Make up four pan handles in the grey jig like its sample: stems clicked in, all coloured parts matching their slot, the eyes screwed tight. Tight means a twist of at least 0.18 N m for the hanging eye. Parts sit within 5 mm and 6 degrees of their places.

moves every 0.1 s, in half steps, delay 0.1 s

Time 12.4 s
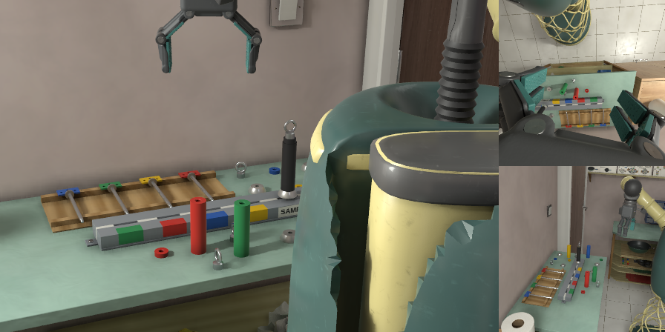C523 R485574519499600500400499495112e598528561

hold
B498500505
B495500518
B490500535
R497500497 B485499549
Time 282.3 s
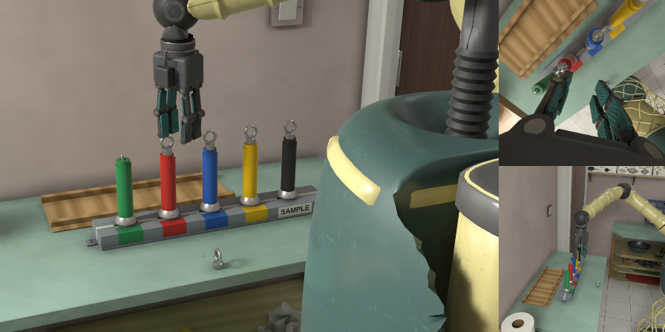C523 R471623576499600501589501455042e589537571

R549572437498440499500
R546572438498444499500
R544572437498444499500
R544574439500444500500
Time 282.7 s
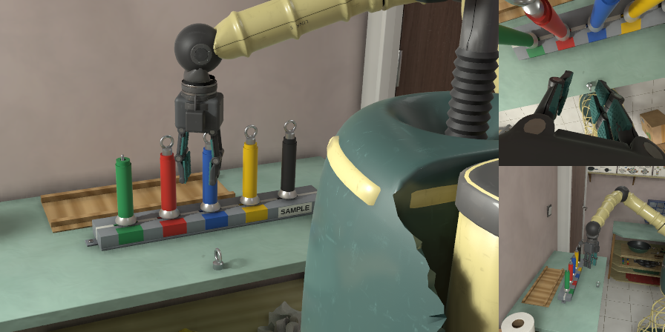C523 R481639562499600500600501499042e596544576

R540578447501444498500
R531578457499446498500
R518572472498460499500
R505560489500478500500e493540517
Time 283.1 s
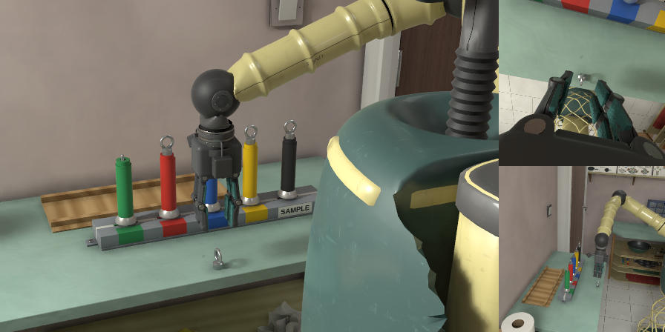C523 R488657553499600500593501538042e596552580

R501536498500492500500e493526511
hold
hold
hold
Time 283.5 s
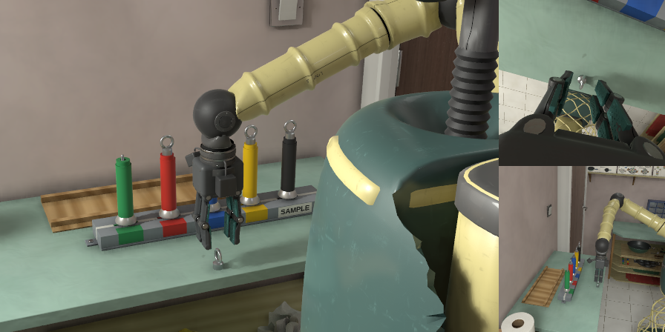C523 R488660553499600500592501540042e595556581

R500522500500500500500
R500544500500498500500
R500548500
R502540501
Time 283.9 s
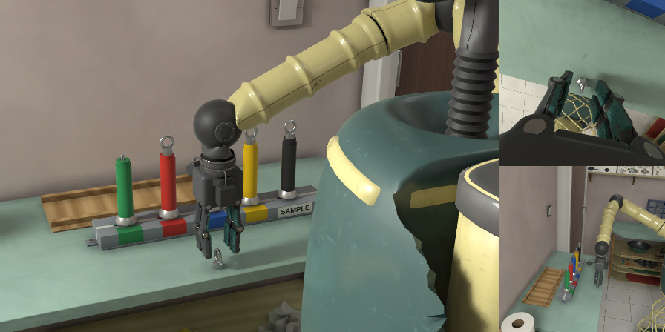C523 R488669553499600500591500540042e593559582

R501524498
hold
hold
hold
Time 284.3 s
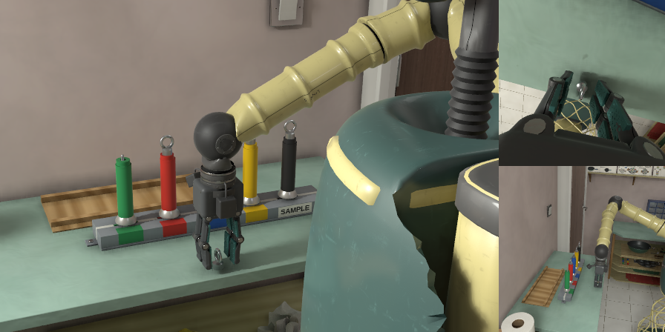C523 R488671553499600500591501540042e593561583

R500500500500500500460
R500500500500500500460
R500500500500500500460
hold
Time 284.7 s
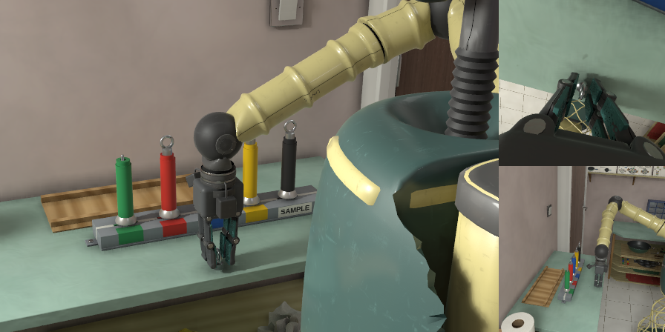C523 R488671553499600500591501540005e593561583

hold
hold
R500484500500498500500
R500454500500492500500
R498424499500476500500
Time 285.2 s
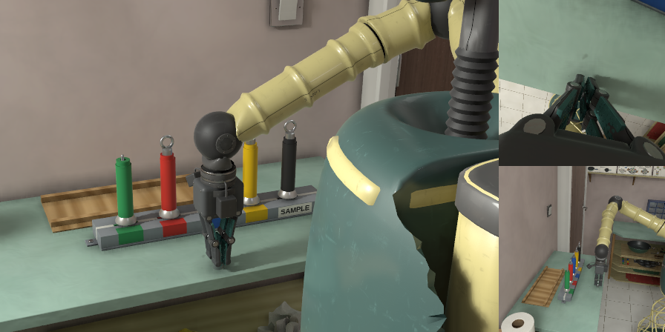C523 R488666553499600500590501543005e594558582

R495406503500452500500
R483402510500432500500e518484495
R465408522499418498500e498498499
R448422531499414498500e477506500
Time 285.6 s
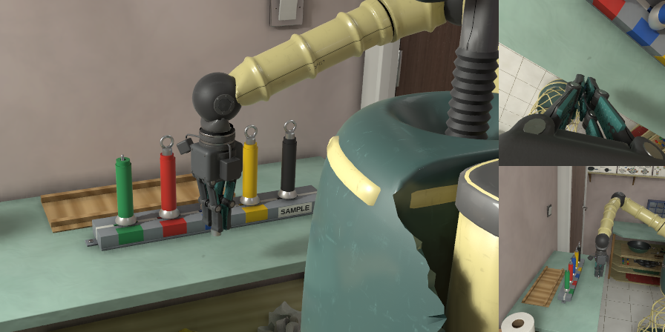C523 R485648554499600501567501574005e597554581

R432432537500412500500e460516502
R422442543500414500500
R418450548502418501500
R414458549502420501500
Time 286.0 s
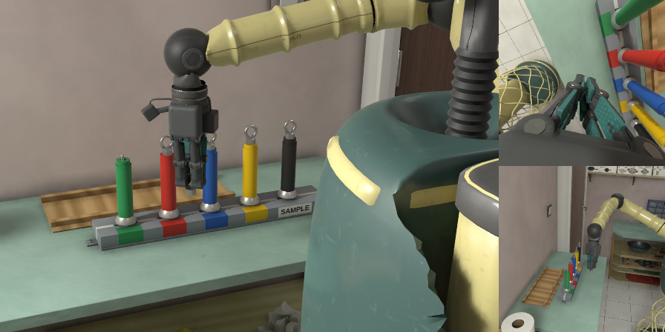C523 R468632565500600500500500600005e587558581

R412462550502422501500
R413468551502422501500
R413472551501424502500
R419478544501432502500
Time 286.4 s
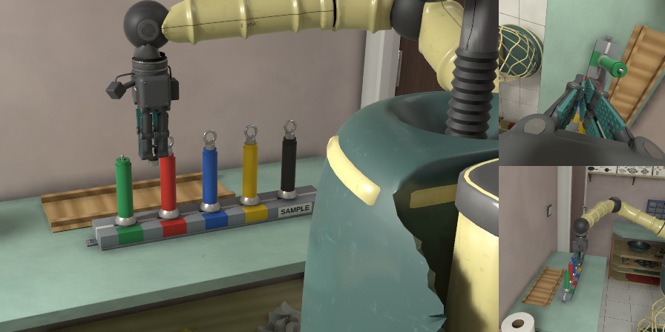C523 R452625575500600500451500587005e571563579

R437494534502446501500
R458502524502464501500
R480504511502484501500
hold
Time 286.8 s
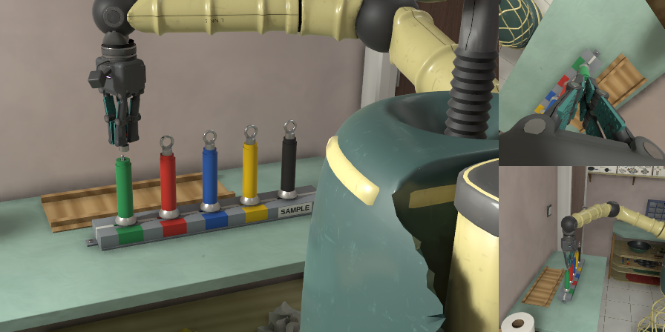C523 R440623582500600500423500564005e561566576

hold
hold
hold
hold
R502500501
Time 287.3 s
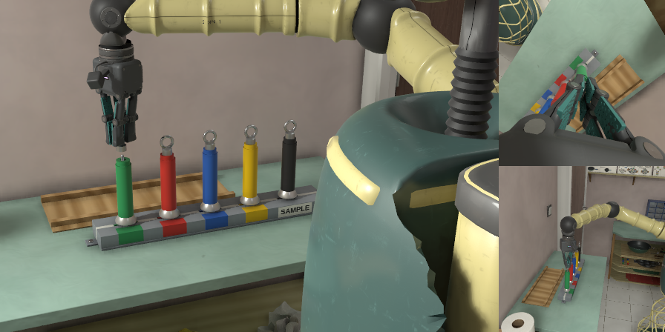C523 R440623582500600501423499564005e561566576

hold
R501500502
hold
R500500500
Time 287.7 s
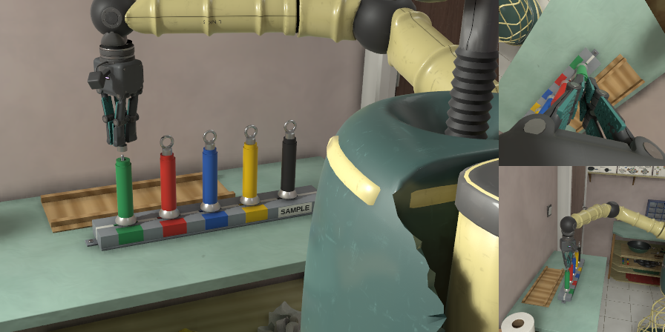C523 R440623582500600501424499564005e561566577

R501502498
R501508498500498500500
R500514500
R498514499
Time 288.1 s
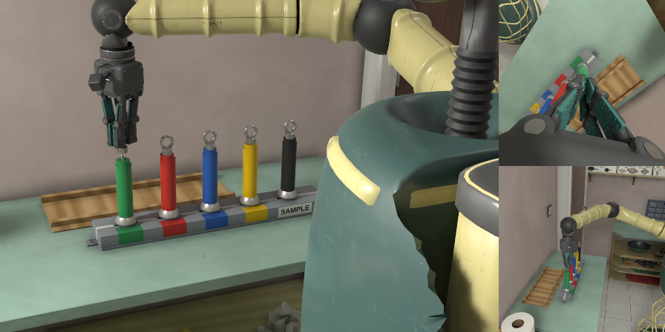C523 R440625582500600501423499564005e561567577

R498512499
R501512498
R500512500
R500506500
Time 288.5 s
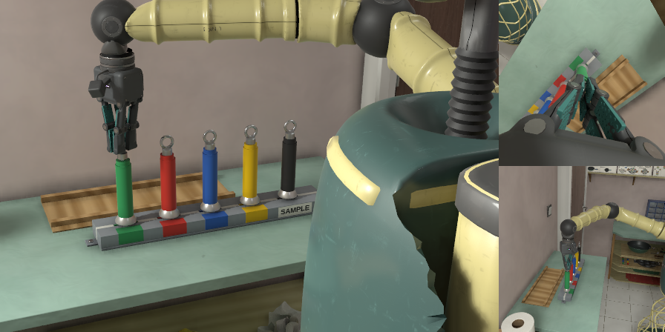C523 R440627582499600500423499564005e561568577

R500506500
hold
hold
R500506500500542500500
R500506500500586500500
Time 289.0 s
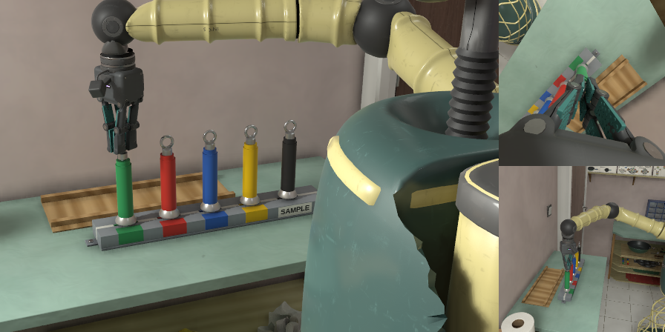C523 R440627582499600500431499573005e561567577

R500506500500602500500
R500506500500604500500
R500506500500606500500
R500506500500606500500
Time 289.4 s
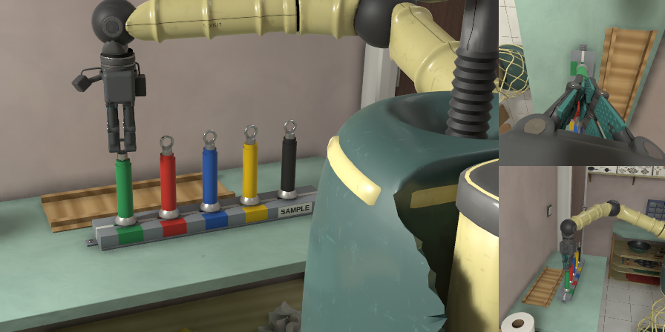C523 R440627582499600500503500600005e561562575

R499506502500606500500
R499506502500608500500
R499506502502608501500e497478489
R499506502502606501500
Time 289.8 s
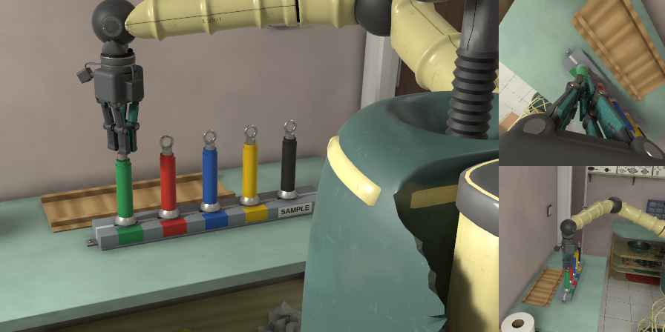C523 R440627582499600500574500567005e560557572

R499506502500606500500
R499506502500606500500
R499506502502608501500
R499506502500608500500
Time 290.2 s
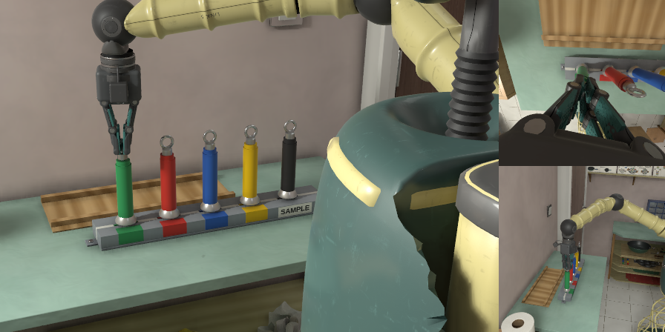C523 R440628581499600500599501484005e559550569

R499506502500608500500
R499506502501608498500
R501506502501610498500
R501506502500612500500
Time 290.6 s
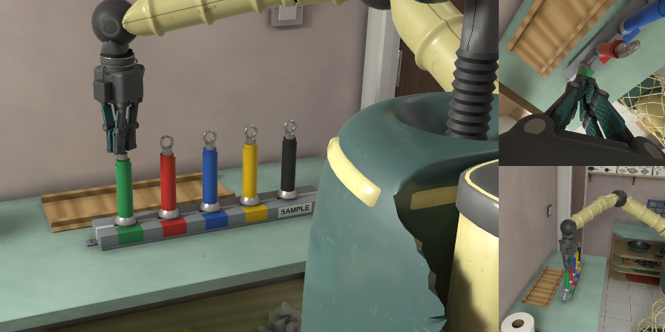C523 R440628582499600500555501417005e557543564

R501506502500600500500
R501506502500556500500
R501506502501518498500
hold
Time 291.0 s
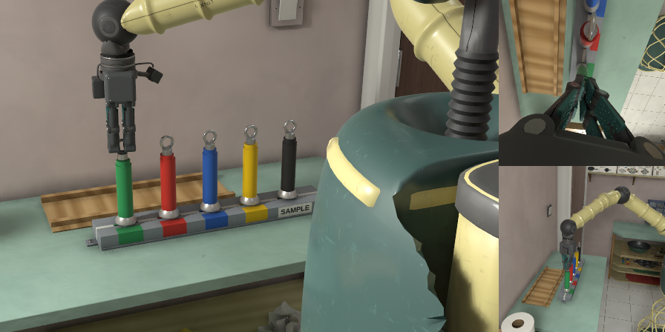C523 R440628582499600500523500403005e555538560

hold
R501506502500500500532
hold
hold
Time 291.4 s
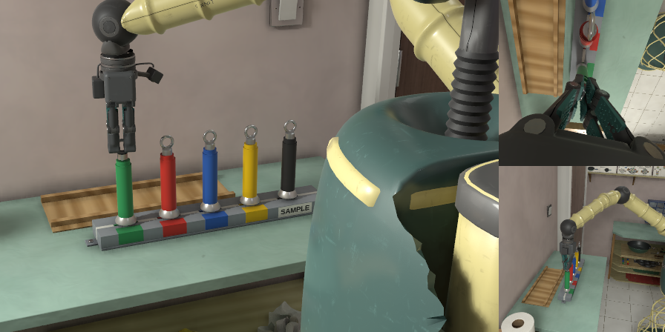C523 R440628582499600500523500403024e555539560

R499500498
R497498495500486500500
R499500498500446500500
R502502501502410501500
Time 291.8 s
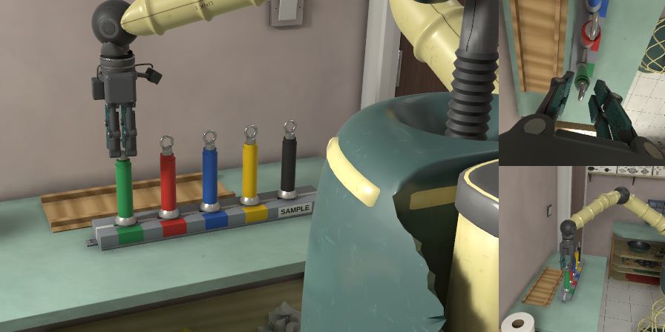C523 R440629582499600500549501413038e556540561

R502500501502396501500
R501498498500394500500
R499500498501392498500
R499502502501392498500
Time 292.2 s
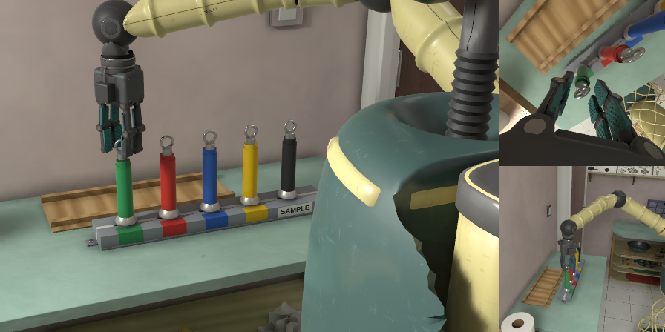C523 R440628582499600501594501466038e558548567

R501500502500394500500
R502500501500394500500
R501500498500394500500
R501502498500396500500
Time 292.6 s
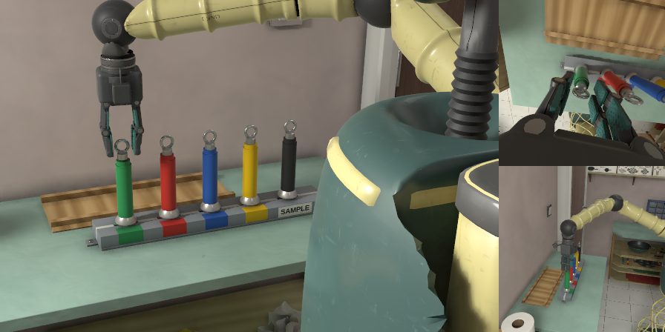C523 R440628582499600501585500553038e560555572

R500500500500398500500
R500500500500398500500
R498500499500398500500
R498502499500398500500
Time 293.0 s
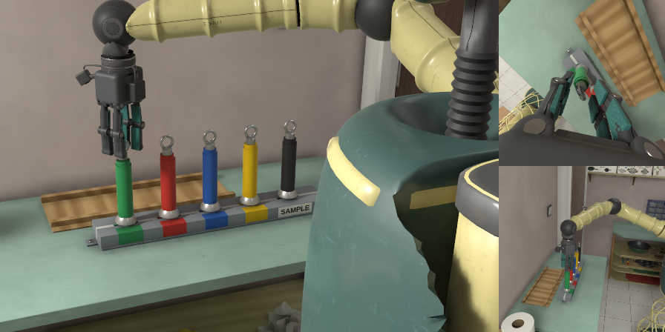C523 R440628582499600501532500595038e561561575

R500500500500398500500
R502500501501398498500
R500500500500398500500
R501500498500398500500
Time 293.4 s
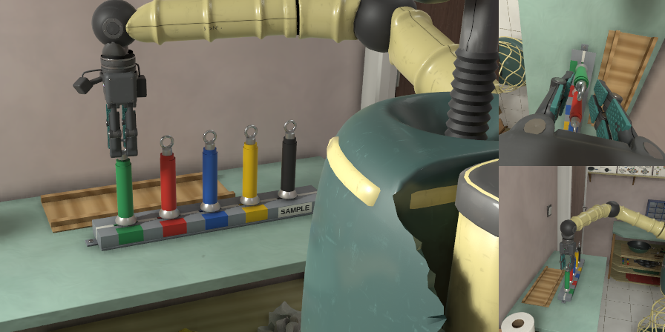C523 R440628582499600500447499585038e562567577

R500500500500398500500
R500500500500398500500
R499500498500398500500
R500500500501398498500
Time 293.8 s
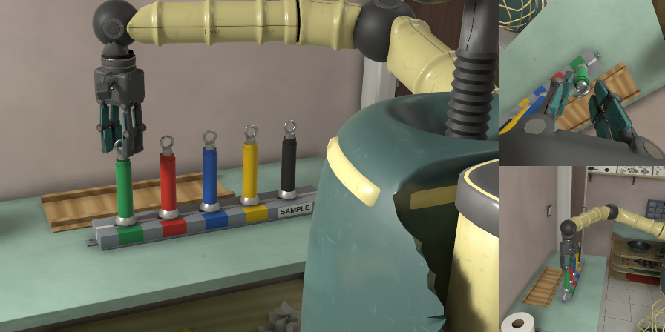C523 R440628582499600500406499533038e562571578

R500500500500398500500
R501500498500398500500
R501500498500398500500
R498500499500398500500
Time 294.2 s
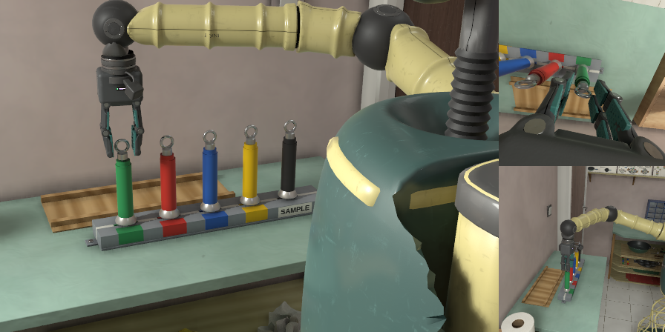C523 R440628582499600500414499448038e562575579

R498500499500398500500
R500500500500396500500
R500500500500398500500
R500500500502430501500
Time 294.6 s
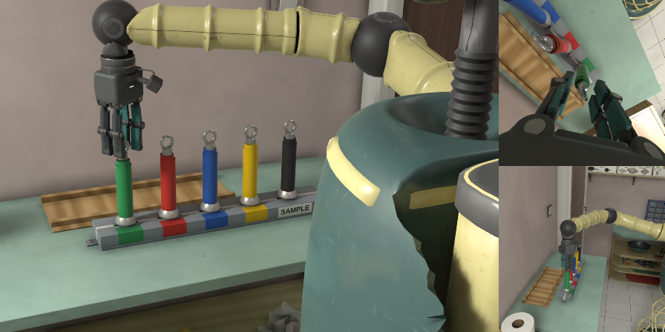C523 R440628582499600500466500406038e561579580

R501500498502472501500
R501500498500494500500
hold
R498500499500500500462
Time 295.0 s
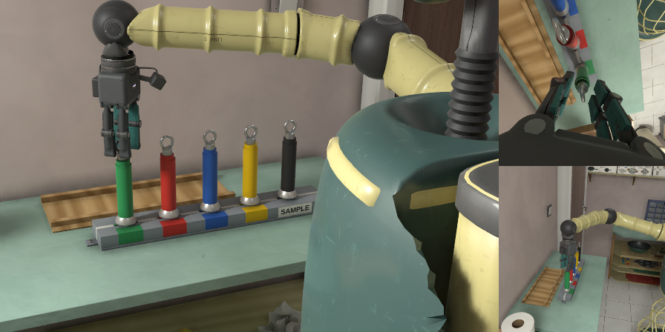C523 R440628582499600500479500402038e562579580

hold
hold
hold
R501500502500502500500
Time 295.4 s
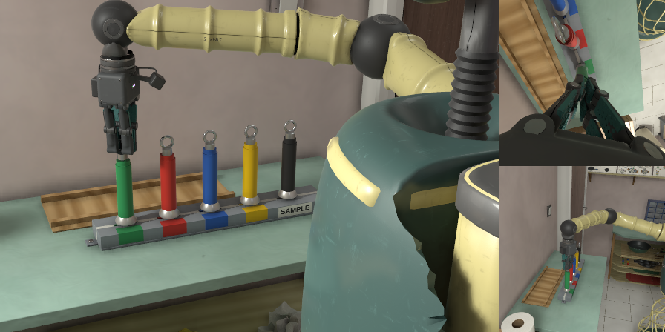C523 R440628582499600500479500402005e561579580

R500500500500532500500
R500500500500574500500
R500500500500596500500
R500500500500602500500e499488498
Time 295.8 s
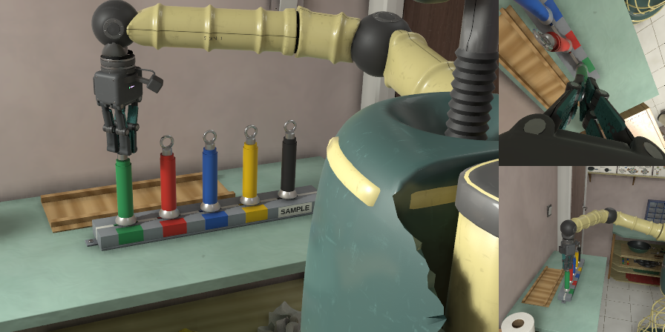C523 R440628582499600500438500422005e562577579

R500500500500602500500
R500500500500602500500
R500500500500602500500
R500500500500602500500
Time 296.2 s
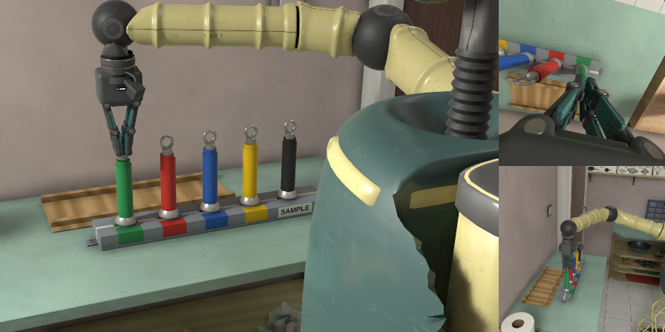C523 R440628582499600500401499488005e562573579

R500500500500602500500
R500500500500604500500e501486496
R498500499500604500500
R499500502500602500500
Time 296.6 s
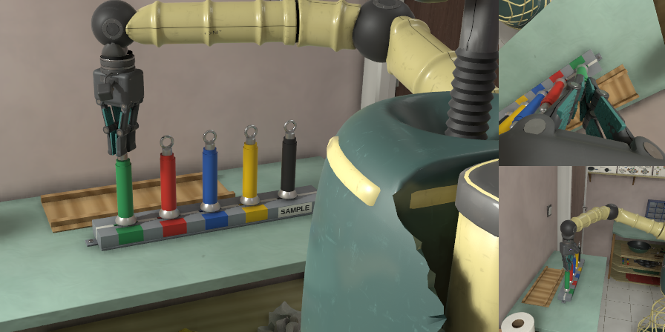C523 R440628582499600500428499569005e561570577

R500500500500602500500
R500500500500602500500
R500500500500602500500
R500500500500602500500
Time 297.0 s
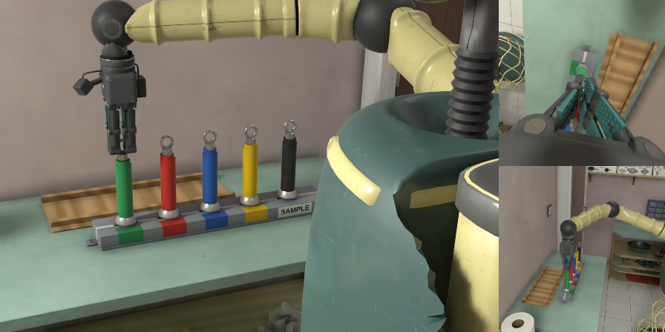C523 R440628582499600500487500599005e561564576

R498500499502602501500
R500500500500604500500
R499500502500604500500
R500500500500602500500
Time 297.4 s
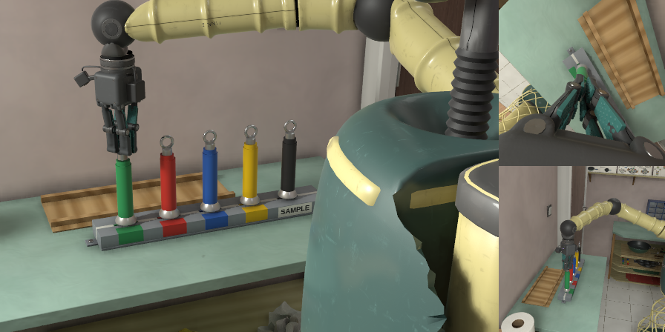C523 R440628582499600500569500573005e560559573

R500500500502602501500
R500500500502604501500
R499500502500606500500
R499500502500608500500
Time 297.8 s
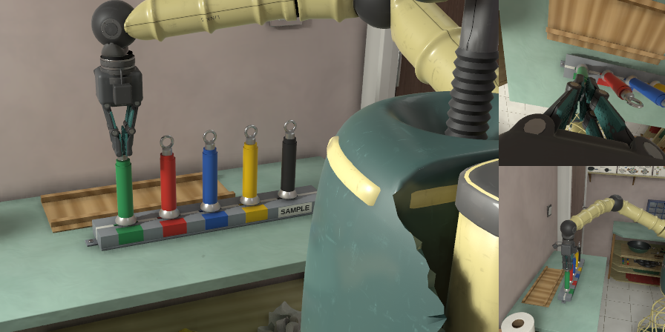C523 R440628582499600500600501502005e559552570

R500500500500608500500
R500500500500606500500
R500500500500606500500
R500500500500608500500
